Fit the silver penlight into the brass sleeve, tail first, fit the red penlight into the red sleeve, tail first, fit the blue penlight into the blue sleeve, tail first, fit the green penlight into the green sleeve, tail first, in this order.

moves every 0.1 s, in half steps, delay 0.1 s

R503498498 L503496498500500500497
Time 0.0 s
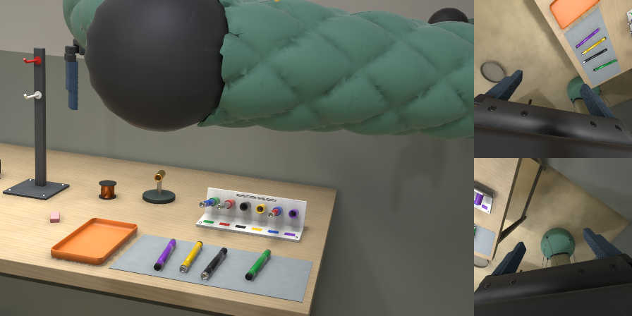C515 R613565577500600500588500548110e734526607 L451549484500600500588500548110e486514364

L508502507500502500500
L516512521500506500488
L528524542500510500500
R503498501 L538538561500516500492
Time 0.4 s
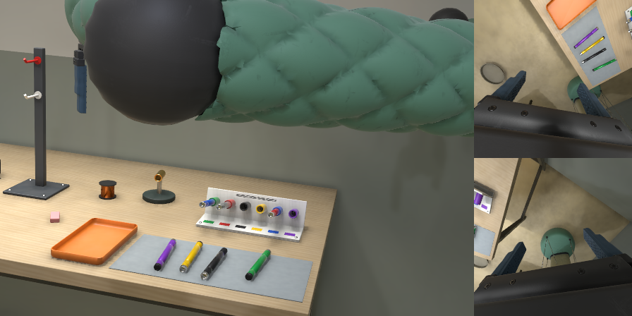C515 R613565576500600500588500548110e734526607 L454553489500600500590500544098e485511367

L545550573501518502500
L550552578501518502491
L550552578500520500500e482458579
L548550574502520499492e484458587
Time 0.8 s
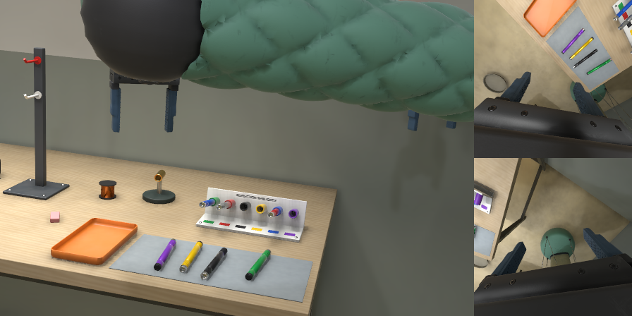C515 R613566577500600500588500548110e734526607 L464565506500600499595500530082e481504381

L549550576502520499500
L547550577502518499491
R502496499 L547552577503520501500
L547552577501520502492e493480602
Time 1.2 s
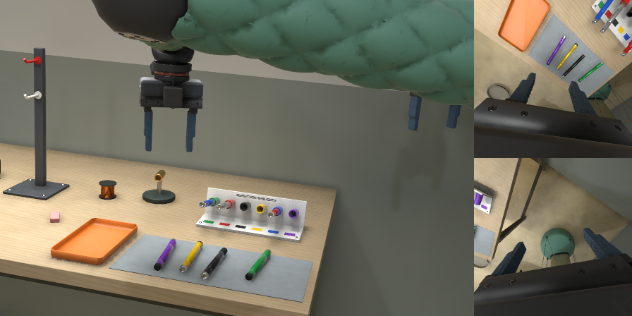C515 R613565577500600500588500548110e734526607 L474577523500600500599500516065e479499398

L550552578500520500500e496480612
L549548576502518499491
L549552576503518501500
L547552577501520502492
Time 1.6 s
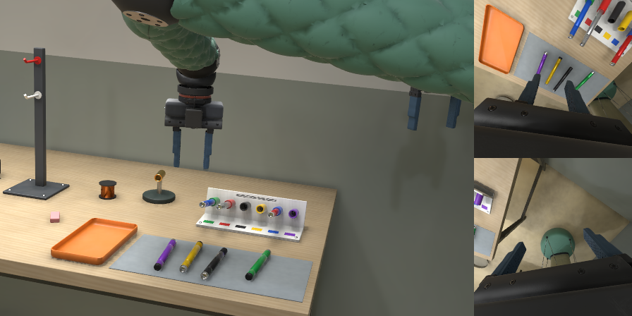C515 R613565577500600500588500548110e734526607 L484590541500600500600500501048e478496419

L547550577500520500500e506524609
L548552578502520499491e506542602
L546552575503518501500e512538603
L548552574503518501500e518528607
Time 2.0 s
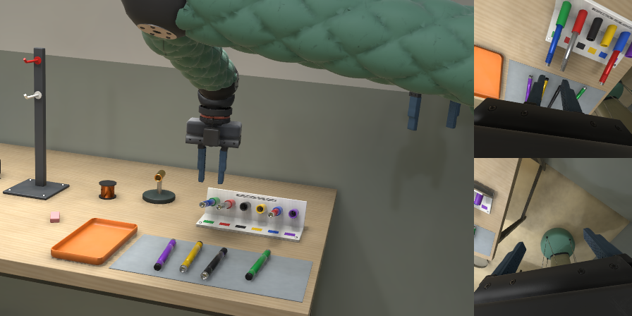C515 R612565577500600500588500548110e734526607 L494602559500600500599500486031e480502440

L540554560501516502500
L527558540500510500500
L513554520502506499500
L506544506503502501497
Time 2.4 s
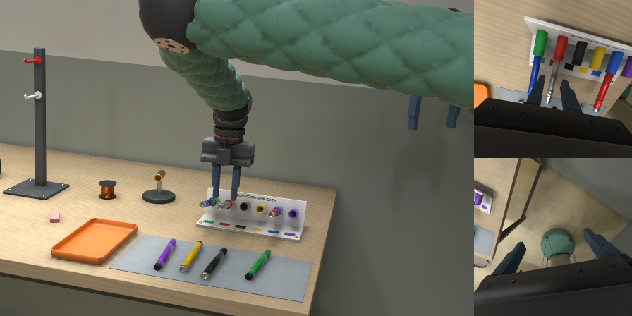C515 R613565577500600500588500548110e734526607 L500615569500600500597500477031e482508453

L503524498e506514524
L501506497
L502498499500500500500
hold
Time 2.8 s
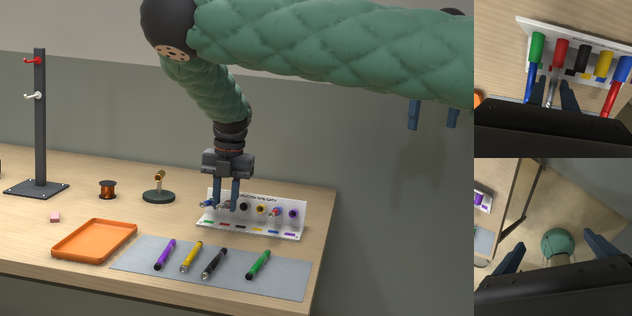C515 R613565577500600500588500548110e734526607 L500619569500600500597500477028e482509455

hold
hold
hold
hold
L503492496
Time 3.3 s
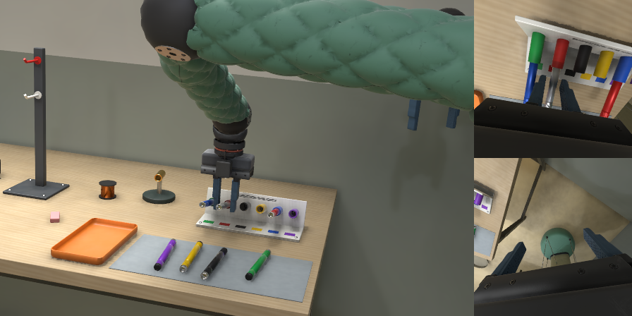C515 R612565577500600500588500548110e734526607 L500619569500600500597500477028e482509455

L504492495
hold
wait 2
L502496499500500500473
hold
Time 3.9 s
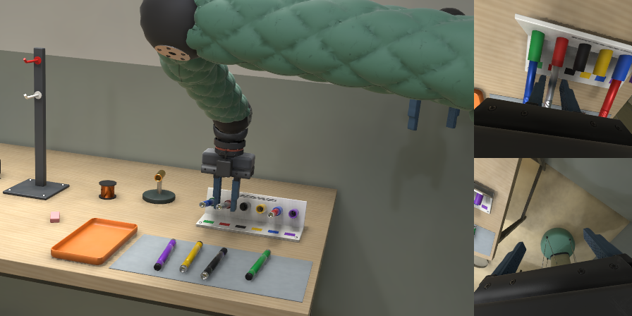C515 R613565577500600500588500548110e734526607 L500619568500600500597500477028e482509454

L502496499
hold
L502496499
hold
hold
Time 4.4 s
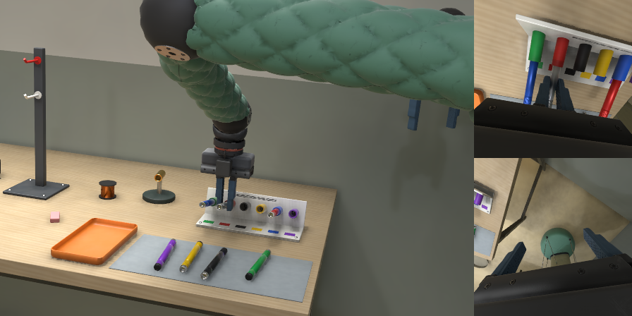C515 R613565577500600500588500548110e734526607 L500619568500600500597500477013e482509454

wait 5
L504496500
hold
hold
L498492485
L496488468
L493484454
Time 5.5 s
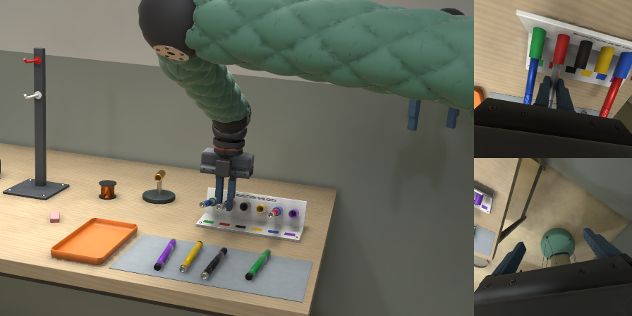C515 R613566577500600500588500548110e734526607 L499618565500600501597500477013e481508450

L489482447
L489480447
L490478457e495494475
L484462484501498502500
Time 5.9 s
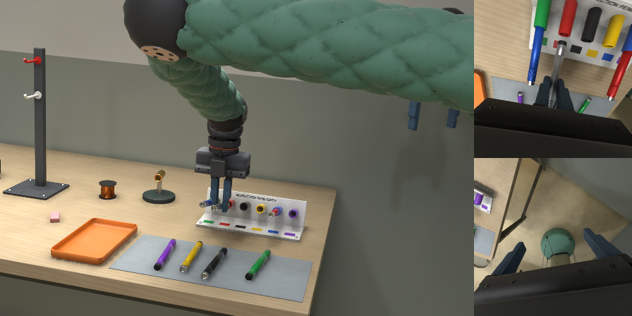C515 R613565577500600500588500548110e734526607 L496614554500600501597500477013e479507439

L475448516504498500500
R504498500 L450468542508496498500
L426498557512494498500e505520538
L415510561515492498500e506524544
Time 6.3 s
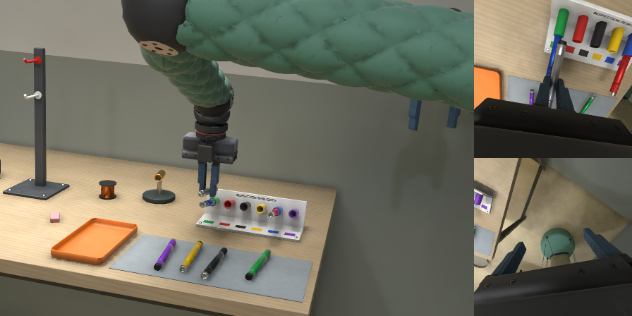C515 R613565577500600500588500548110e734526607 L485609562502600506598500480013e479507440

L413510562516492500500e507530546
L413510562516492500500e509534554
R503496498 L414510564515492498500e512540559
L419512561515492498500e514546558
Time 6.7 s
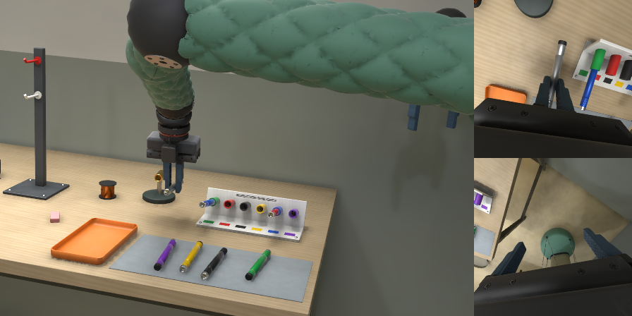C515 R613565577500600500588500548110e734526607 L466612576503599517599500486013e480512448

L425516558516494500500e516546562
L456520545510496501500
L487520530
L503510517
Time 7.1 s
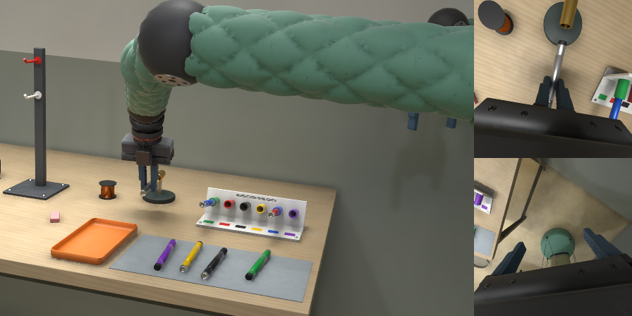C515 R612565577500600500588500548110e734526607 L455617586503597524599500489013e483519456

L504500503
hold
hold
hold
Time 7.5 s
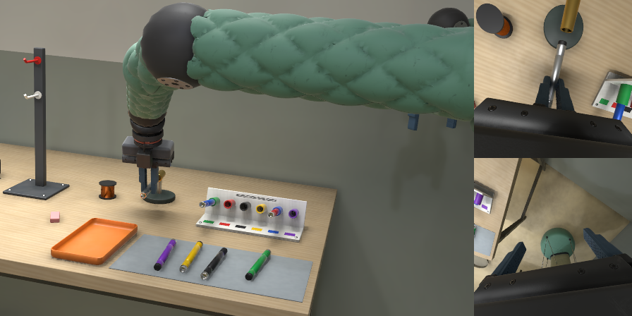C515 R613565577500600500588500548110e734526607 L455618587502597524599500489013e483519457

hold
L504496503502500499500
L504496507
L505496509
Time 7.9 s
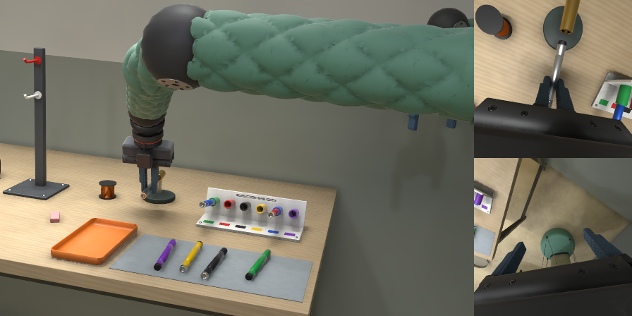C515 R613565577500600500588500548110e734526607 L455618588503597525599500490013e483520457

L506494510
L503494510
L503496510
L503496510
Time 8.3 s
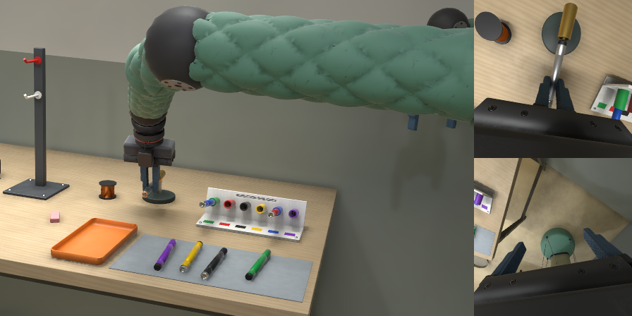C515 R613565577500600500588500548110e734526607 L455618590503597525599500490013e484520460

L505496509
L505494509
L503496510
hold
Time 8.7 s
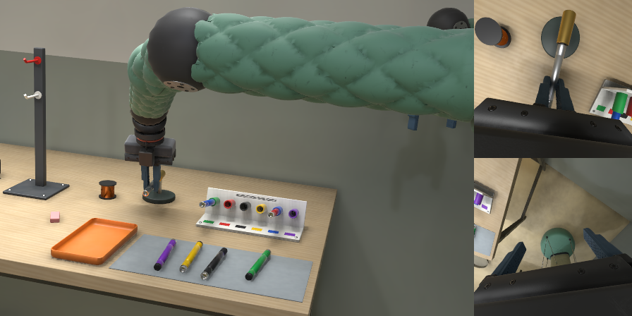C515 R613565577500600500588500548110e734526607 L456618593503597525599500489013e484521462

hold
hold
hold
hold
L504496511
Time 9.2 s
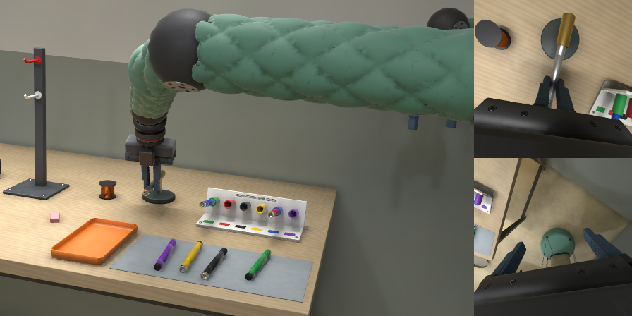C515 R613565577500600500588500548110e734526607 L456618593503597525599500489013e484521462

L505496522
L508496527
L506496527
L505496522e523514549
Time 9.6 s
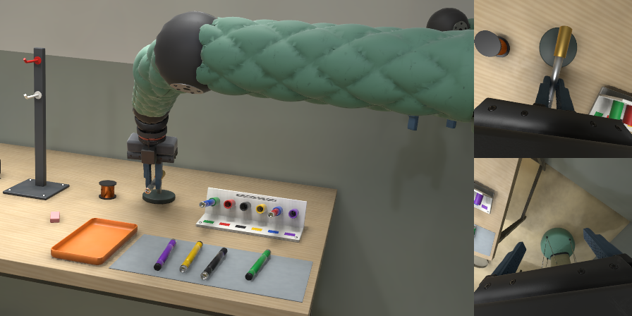C515 R613565577500600500588500548110e734526607 L456618599503597525599500490013e487522468

L504496516
L503496510
L502496503501500502515
hold
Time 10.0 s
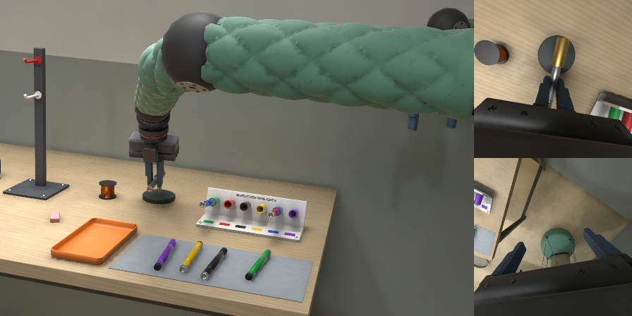C515 R613565577500600500588500548110e734526607 L456618601503597525599500489013e488522470

hold
L503496501500500500500
hold
hold
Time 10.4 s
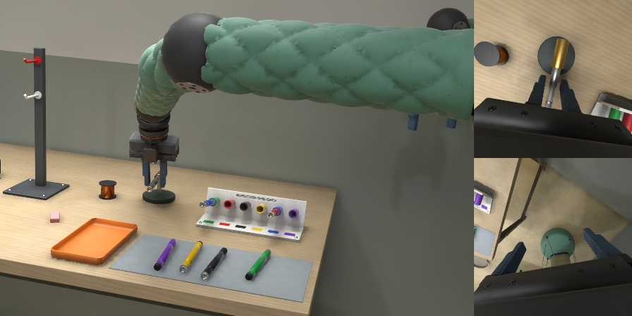C515 R613565577500600500588500548110e734526607 L457618601503597525599500489028e488522471

hold
L503494496
L503492496
L502478495
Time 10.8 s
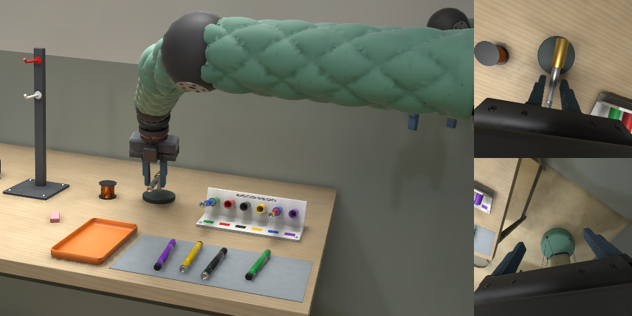C515 R613565577500600500588500548110e734526607 L457618601503597525599500489028e488522470

L504460491
L515436478498500501500
L529422466497502502500e493464479
L553434455496504500500e492458477
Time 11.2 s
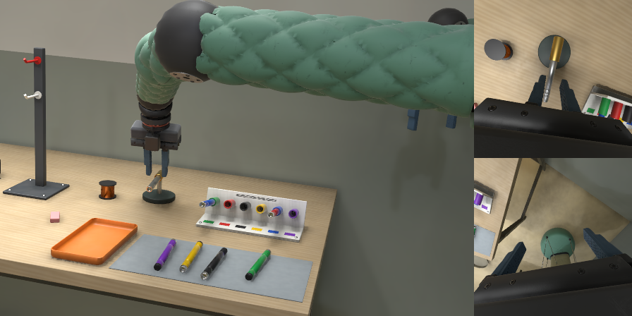C515 R613565577500600500588500548110e734526607 L459606597502597524599501489028e485514463

L578458452491504500500e495470478
L590480452489504501500e497484486
L596494454489504501500e499488494
L596500454489504501500e501488497
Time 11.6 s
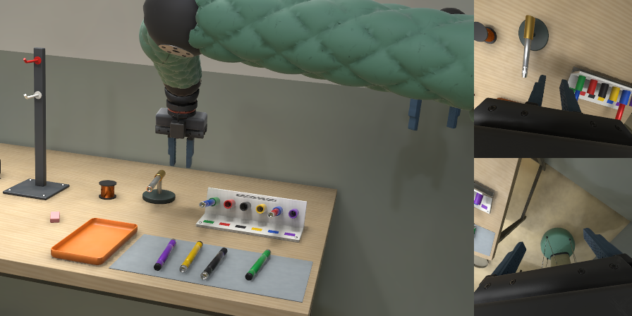C515 R613565577500600500588500548110e734526607 L477601586502598518599501486028e483507455

L599498452489506501500e501488497
L598498450491506500500e502490503
L597498453490504499500e504488507
L597498453488504500500
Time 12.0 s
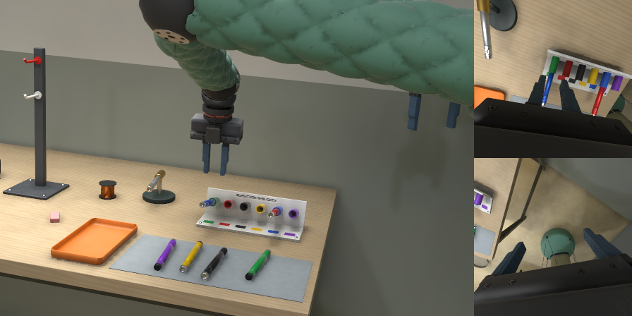C515 R613565577500600500588500548110e734526607 L498601576501599511598501482028e482502451

L597498453489506501500
L597502453489506501500e507494521
L592506456489504501500e509496529
L580522463491504500500e509506532
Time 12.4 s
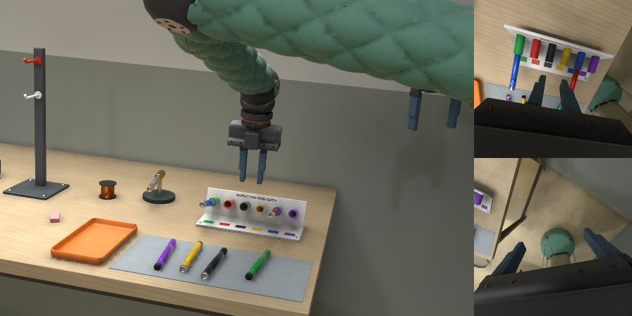C515 R613565577500600500588500548110e734526607 L518602566500600504598501479028e483499452

L563542470493504499500e508518535
L539556480e507530537
L518556492e506530531
L509550495
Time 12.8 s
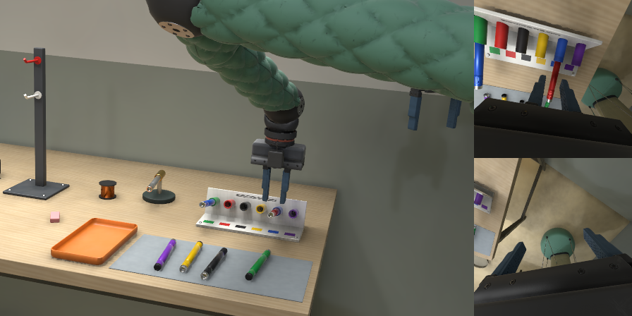C515 R613565577500600500588500548110e734526607 L527614562500600501597500477028e484502456

L505536497
L503516498
hold
L502496499
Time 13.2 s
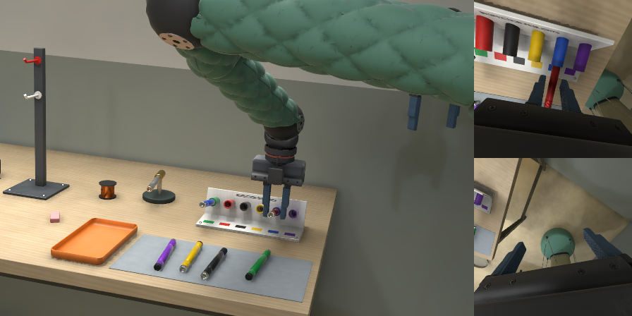C515 R613565577500600500588500548110e734526607 L528619562500600501597500477028e484505457

hold
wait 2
L502496499498500501472
hold
hold
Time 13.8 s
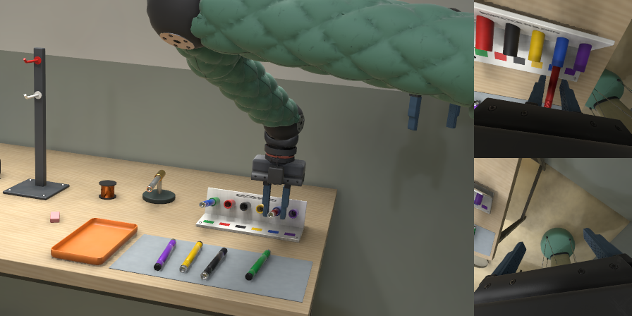C515 R613565577500600500588500548110e734526607 L528619562500600500597500477026e484505458

hold
hold
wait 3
L497494483
L495488466
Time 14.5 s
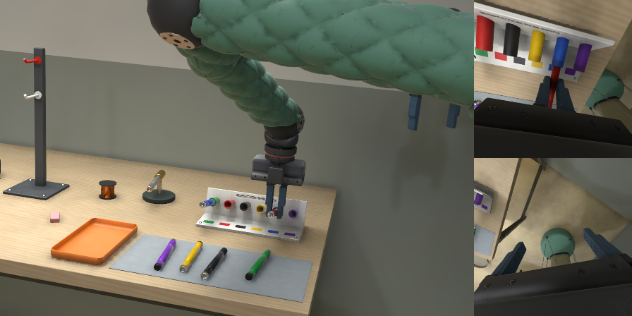C515 R613565577500600500588500548110e734526607 L528619561500600500597500477013e483505456

L492484452
L490484449e486516458
L491484446e484526450
L485484453e487522457
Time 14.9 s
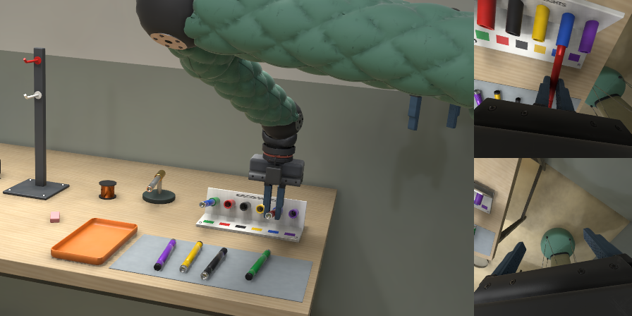C515 R613565577500600500588500548110e734526607 L525616551500600500597500477013e480507444

L466488480
L446494505
L428498519498500501500
R503498501 L419496520
